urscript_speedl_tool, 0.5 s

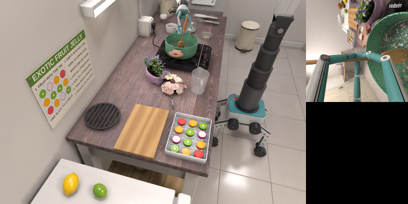R 172 599 1213, -7 40 -91, 53 79 31, 5, tips 0 -6 198, 5 1 198, -14 8 200. Base. Camera 808, 0 69 72, 100 0 0

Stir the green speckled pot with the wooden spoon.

speedl(in_tool([0.000, 0.000, 0.000, 0.00, 0.00, 0.00]), a=5)
rq_move(255)
set_thumb([0.000, 0.000, 0.000])
set_index([0.000, 0.000, 0.000])
set_middle([0.000, 0.000, 0.000])
set_base([0.000, 0.000, 0.000])
